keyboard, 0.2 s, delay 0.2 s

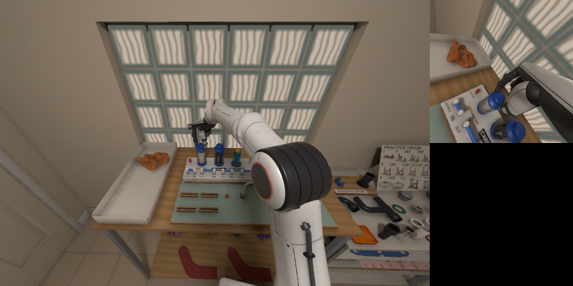R -78 502 683, -1 100 2, -47 -2 88, 8, tips 4 47 177, 37 89 178, 9 63 98, -14 59 88, -31 57 80. Base. Camera 697, 0 58 81, 100 0 0

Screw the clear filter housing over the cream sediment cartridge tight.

> x7 thumb 4 0 0 index -5 0 0
